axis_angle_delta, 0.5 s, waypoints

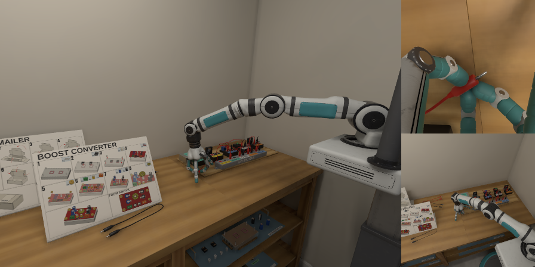R 652 355 32, -12 -14 -98, 87 46 -17, 10, tips 0 -13 133, 102 -33 138, 8 10 132, -8 11 133, -102 -33 138. Base. Camera -203 1024 570, 76 -59 -28, -60 -80 4

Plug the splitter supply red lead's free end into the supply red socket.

position: -1.0 -7.5 6.0; rotation: 0.10 0.01 0.99 31.8; gripper: 0.0; thumb: 0.0 0.2 -0.1; index: 0.0 0.0 0.0; middle: 0.0 -0.2 -0.1; ring: 0.1 -0.1 -0.1; little: 0.0 0.0 0.0
base: 0.0 0.0 0.0
